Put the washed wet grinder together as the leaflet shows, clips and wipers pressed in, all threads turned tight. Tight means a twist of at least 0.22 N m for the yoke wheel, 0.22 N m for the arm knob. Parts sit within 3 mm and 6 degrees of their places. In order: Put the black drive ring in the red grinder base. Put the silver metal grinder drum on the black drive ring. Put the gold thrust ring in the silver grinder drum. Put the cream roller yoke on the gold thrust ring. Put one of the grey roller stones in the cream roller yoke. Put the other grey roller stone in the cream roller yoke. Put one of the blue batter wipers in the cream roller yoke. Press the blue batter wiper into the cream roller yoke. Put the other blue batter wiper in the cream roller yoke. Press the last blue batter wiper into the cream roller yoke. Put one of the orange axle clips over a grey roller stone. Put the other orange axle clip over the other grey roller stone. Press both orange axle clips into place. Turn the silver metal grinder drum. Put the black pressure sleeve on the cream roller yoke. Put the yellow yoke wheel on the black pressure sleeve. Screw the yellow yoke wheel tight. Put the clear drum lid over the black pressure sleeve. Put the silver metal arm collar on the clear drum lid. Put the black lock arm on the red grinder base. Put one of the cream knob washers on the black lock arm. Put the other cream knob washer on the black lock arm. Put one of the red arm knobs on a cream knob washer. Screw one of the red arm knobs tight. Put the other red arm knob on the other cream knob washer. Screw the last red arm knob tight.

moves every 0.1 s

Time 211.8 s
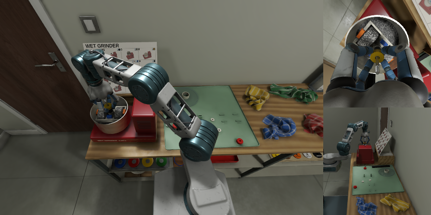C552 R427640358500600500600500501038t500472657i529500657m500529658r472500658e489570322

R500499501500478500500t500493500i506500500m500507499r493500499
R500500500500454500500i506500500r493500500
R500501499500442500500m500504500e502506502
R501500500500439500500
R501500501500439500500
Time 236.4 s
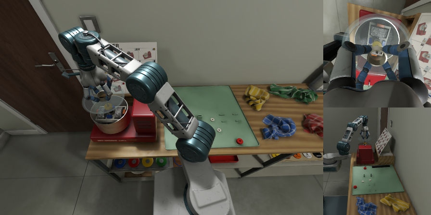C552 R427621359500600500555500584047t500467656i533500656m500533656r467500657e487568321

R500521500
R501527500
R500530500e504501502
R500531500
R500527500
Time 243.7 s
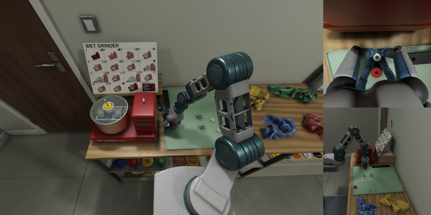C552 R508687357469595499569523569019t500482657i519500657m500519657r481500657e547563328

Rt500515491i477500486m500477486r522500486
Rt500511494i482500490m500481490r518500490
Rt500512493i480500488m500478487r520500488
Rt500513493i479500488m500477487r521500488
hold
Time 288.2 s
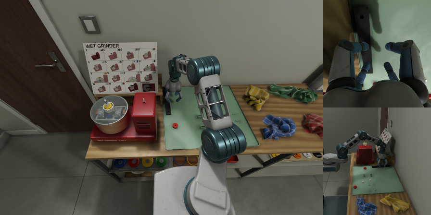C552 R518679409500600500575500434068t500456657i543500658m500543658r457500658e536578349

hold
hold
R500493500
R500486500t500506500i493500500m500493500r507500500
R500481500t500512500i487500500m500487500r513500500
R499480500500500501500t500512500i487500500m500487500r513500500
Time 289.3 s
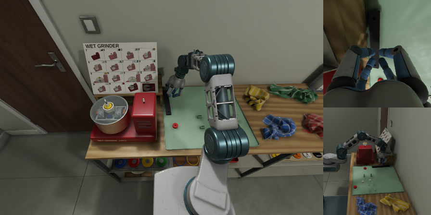C552 R516671409471596499572522434020t500479657i519500657m500519657r481500657e547575348

R495511499498501526500t500503499i494500498m500494498r506500498
R495511499499500519500t500511496i484500493m500484493r516500493
R496510498500499512500t500515492i478500486m500477486r522500486
R496506499t500498501i501500501m500501501r498500501
R498503500500500503500
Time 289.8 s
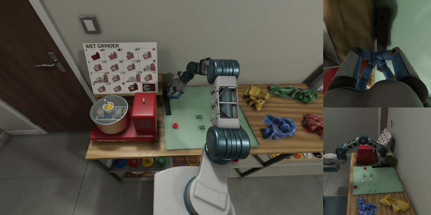C552 R513675408449586498566537434007t500486655i511500654m500512655r489500654e557583352

R499501500t500494503i506500503m500505502r494500503
Rt500501500i497500499m500496498r503500499
Rt500508496i487500493m500487493r513500494
Rt500513493i481500489m500481489r519500489
Rt500509495i485500491m500484491r514500491
Rt500496503i507500503m500506503r493500503
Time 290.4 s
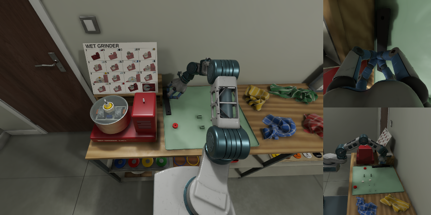C552 R513676408449586498565538434003t500488654i509500654m500510655r491500654e557583353

Rt500495502i503500501m500502501r497500502
Rt500497501r498500501
Rt500501500i497500499m500497498r503500499
R498504500t500505498i492500496m500491495r508500496
R495511500t500508496i488500493m500487493r513500493
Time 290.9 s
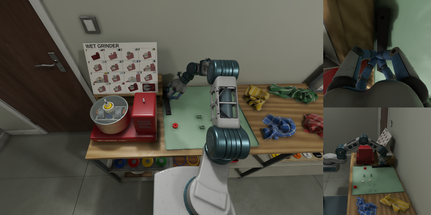C552 R512677408449586498565538434006t500487655i510500655m500512655r490500655e557584353

R491517500t500506497i490500494m500489494r510500494
R490519500t500499501i499500500m500498500r501500500e496512504
R493518499t500497501i503500501m500501500r497500501
R498513500m500501500
R503508501t500498502i506500503m500505502r494500503
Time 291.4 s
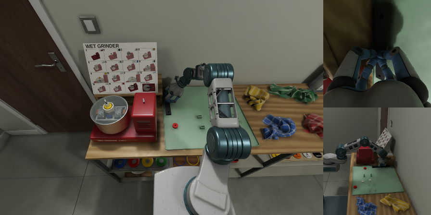C552 R509685408449586498565538434009t500485656i512500655m500513656r488500655e555589355

R508504501i505500502m500504502r495500502
R514502501i504500502
R517502501i504500502r499500500
R517502501i505500503m500505503
R516501501i503500502m500503502
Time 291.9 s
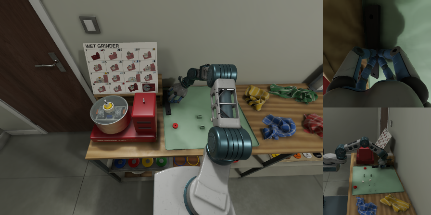C552 R516686409449586498565538434014t500484658i517500658m500517658r484500657e559590355

R514499501i500500501m500500501
R513499501i499500500m500499500
R510499501i499500499
hold
hold
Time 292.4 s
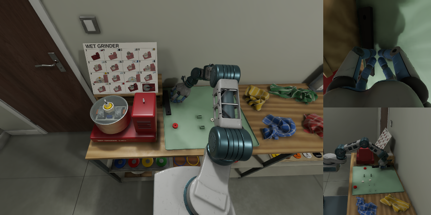C552 R521686409449586498565538434014t500484658i516500657m500516658r484500657e562590355

hold
R500497500
R500493500
R500490500
R500489500500500499500t500494500i506500500m500506499r494500500
R499488500500500494500t500482500i518500500m500518499r482500500
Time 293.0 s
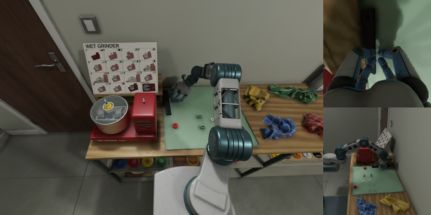C552 R521682409449586498565537434016t500482658i517500657m500517658r482500657e562588354

R496488500501500488500t500479499i526500500m500526499r474500500
R494489499501499480500t500480500m500521500
R494489500501500474500r488500500
R493489500501500472500
R494491499501500474500
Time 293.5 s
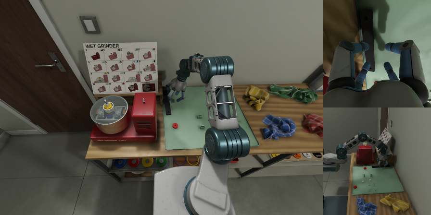C552 R520677409481598500574514434067t500457658i543500657m500543657r457500657e546577349

R495495499500500481500e468499495
R496500499500500488500
R498507500
R498511500
R499509500
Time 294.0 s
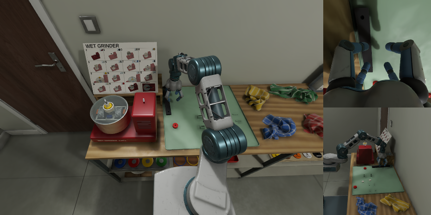C552 R518678409500600500576500434068t500456658i543500657m500543657r457500657e537578349

R500505500
hold
hold
hold
hold
hold
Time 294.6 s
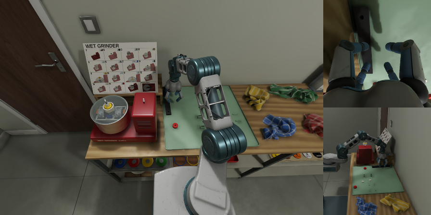C552 R518679409500600500576500435068t500456658i543500657m500543657r457500657e536578349

R501500492502497502500t500512500i488500500m500488500r512500500
R502500484503495505500
R504499478504493507500t500513500i488500500m500488500r512500500
R504499477504492508500t500513500i488500500m500488500r512500500
R504499475504491508500t500513500i488500500m500488500r512500500
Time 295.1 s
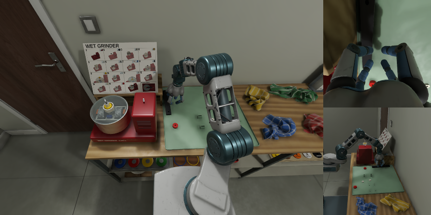C552 R519679400490599506582512444033t500475658i527500658m500527658r473500658e542572342

R503499474504491508500t500511500i488500500m500487500r512500500
R501499474504491508500i495500500m500494500r505500500
R498499476504491508500i495500500m500495500r505500500
R492500483503494506500t500505498i494500498m500494498r506500498
R485501491501496504500t500501500i497500500m500498500r503500500
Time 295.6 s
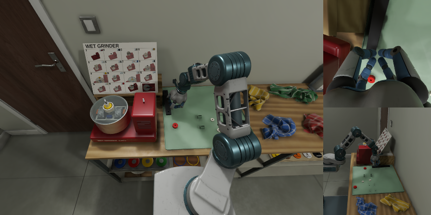C552 R517679389477597511586526456011t500486657i516500657m500516657r484500657e550566334

R480501497500498502500t500499500m500499500
R479501500
R480500501t500499500
R479500501
R480500501
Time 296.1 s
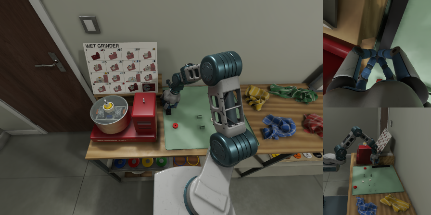C552 R506679389476596510587526457013t500484658i516500658m500516657r484500658e544566335

R480501501e490505501
R483503501
R486505500
R491508500
R496510500
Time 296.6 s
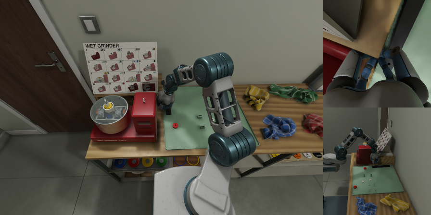C552 R499682389476597510587526457013t500484658i516500658m500516657r484500658e539568337

R499511500
R500510500
R500509500
R500508501
hold
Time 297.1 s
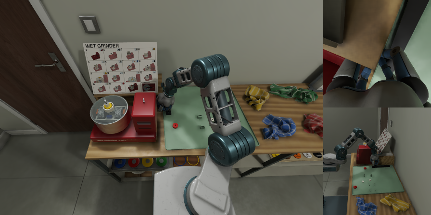C552 R499686390476596510587526457011t500484658i516500658m500514656r484500658e538571339

R501502499
R504502499500499499500m500502501
R508503499500498499500m500503502
R513503498499496498500m500505502
R517502498499496498500m500506503
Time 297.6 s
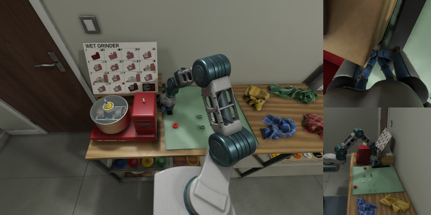C552 R503687389477597509589524461012t500484658i516500658m500515657r483500658e539571339

R518501499499495498500
R521501499499495497500m500502501
R522501499499494497500m500501500
R521500499499494497500
R520500499499494497500r502500499
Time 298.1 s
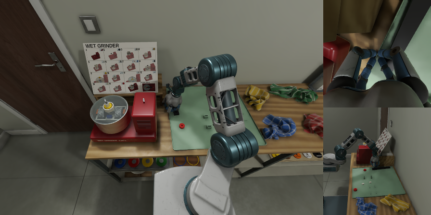C552 R513687388481598505593520469014t500484658i516500658m500517658r482500658e544571339

R520501500499494496500m500499500
R521501501499494496500
R520501502500493497500r504500498
R517501502500494498500r505500498
R514501501500495498500
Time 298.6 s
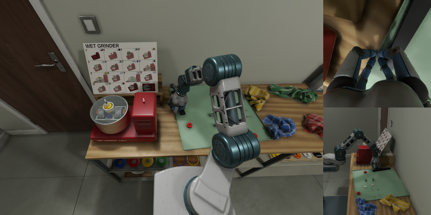C552 R523687388486599503596515476013t500484658i516500658m500516658r481500659e548571339

R509502501500496498500r506500497
R505502501r507500497
Rr508500497
Rr509500496
Rr510500496
hold
Rr511500495
Rr512500495
Rr512500494
Rr513500494
Rr514500494
R500499501r514500493
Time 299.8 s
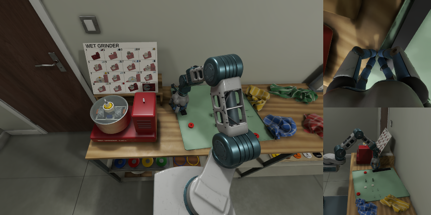C552 R524687388486599502596514477013t500484658i517500658m500516658r481500659e549571339

R499494501r515500493
R498489501t500488500i512500499m500512500r502500494
R498484501t500481500i526500498m500524500r487500495
R501485502500500499500t500477500i531500497m500524500r480500495
R506492503499505497500i517500500r478500502
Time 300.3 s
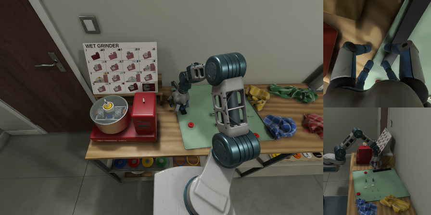C552 R525682389488599503596512476057t500462658i543500656m500538658r468500654e549568337

R509497503498508497500i504500501r486500503
R509499503498509497500
R510499503499510496500
R510499503499510496500r498500501
R510500503499510496500
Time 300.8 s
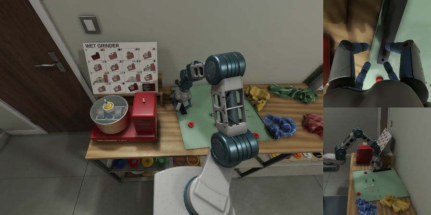C552 R530681390494600502591506460065t500458658i543500658m500542658r458500657e548568337

R510500503499510496500
R509500503499509496500
R508499503499508497500
R507500502499506498500
R504500501500504499500
